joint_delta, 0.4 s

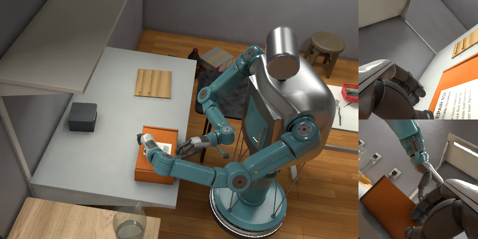R joints 49 8 -83 108 -45 -88 77, 505 57 851, 73 6 -68, 68 6 74, 14, tips 15 32 125, 21 61 126, 5 62 125. L joints 70 10 -31 55 89 -66 -60, 665 20 905, 13 -48 -86, -24 83 -50, 24, tips 15 -27 124, 21 -67 125, 4 -66 125. Torso joints 213. Base. Camera 862 918 2054, -24 -65 -73, -96 25 10

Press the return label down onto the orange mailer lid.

R500500500499501502500501t500500500i500500500m499501501 L454528500578491509528499t500500500i500500500m499500500
